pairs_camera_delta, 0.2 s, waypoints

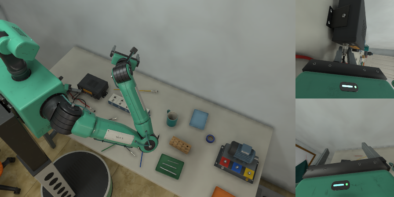R -107 -228 1242, 0 -58 81, 92 31 22, 110. L -529 -54 1935, 87 16 46, 49 -29 -82, 17. Base. Camera 2388, 2 -59 -81

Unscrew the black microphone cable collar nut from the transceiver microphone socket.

R: position x=+0 y=+0 z=+0 rotation rx=+0.1 ry=+0.0 rz=+0.0 | L: position x=-2 y=+0 z=+0 rotation rx=+0.0 ry=+0.0 rz=-0.1 grip=+15 | base forward=+0 left=+0 turn_left=+0.0
